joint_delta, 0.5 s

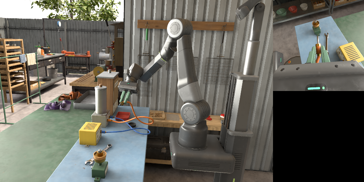R joints 38 25 108 -134 -76 43, 446 -46 264, 20 72 -66, 97 -26 1, 14. Torso joints 488. Base. Camera 286 1050 618, 8 -96 -26, -100 -9 3

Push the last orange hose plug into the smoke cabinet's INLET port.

R596480460489490571486 B500500500
